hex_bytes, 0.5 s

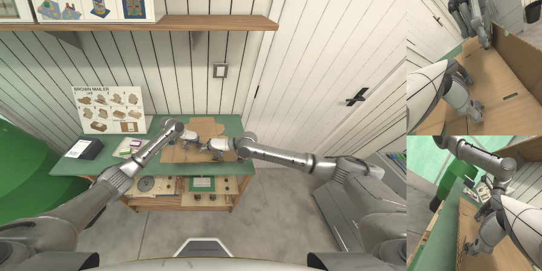R 27 635 430, -36 93 9, -90 -37 22, 43, tips 12 11 133, 16 92 134, 6 47 80, -11 44 71. L -64 689 517, 1 100 1, -98 1 -17, 28, tips 15 -20 122, 17 -81 123, 6 -47 80, -11 -44 71. Base. Head 0 48. Camera 696, 0 74 67, 100 0 0

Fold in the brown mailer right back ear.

5EB6D76BD80C7599E4B688148567A880178A79E800800800800800800800800800800800800A8E800800800800800800800800800800800800800800800800800
